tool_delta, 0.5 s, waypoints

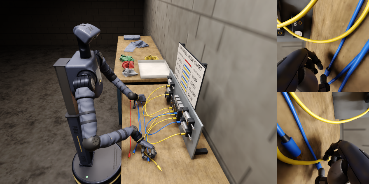R 86 973 666, 5 74 -67, 100 0 7, 10, tips 17 29 106, 18 65 108, 7 43 74, -10 40 66, -21 39 60. L 45 971 1322, -6 74 67, -100 0 -9, 5, tips 17 -33 105, 18 -61 106, 6 -44 73, -10 -40 65, -21 -39 59. Base. Camera 989, 1 54 84, 100 -1 0

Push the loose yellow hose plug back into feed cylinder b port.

R512498514501499501499t500500499i500500500m500500500r500500499l501500499 L512501513500498500503t500502501i500498501m500500500r500500500l500500501 B500500500
